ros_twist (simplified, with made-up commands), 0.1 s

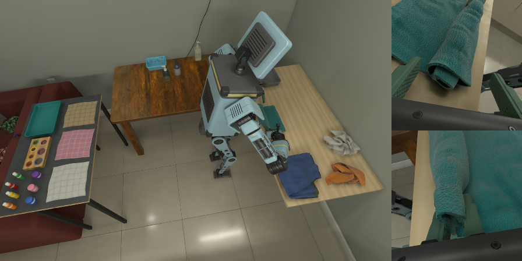R 319 -95 823, 0 84 -55, 100 0 1, 16. L 317 154 862, 1 -85 -53, -96 -15 23, 96. Base. Camera -337 -923 2207, 5 55 -83, 99 -15 -4

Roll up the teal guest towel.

right_twist: {linear: {x: 0.000, y: 0.000, z: 0.000}, angular: {x: 0.00, y: 0.00, z: 0.00}}
right_gripper: {position: 0.008}
left_twist: {linear: {x: -0.005, y: -0.041, z: -0.002}, angular: {x: 0.02, y: -0.37, z: -0.19}}
left_gripper: {position: 0.096}
cmd_vel: {linear: {x: 0.000, y: 0.000}, angular: {z: 0.00}}
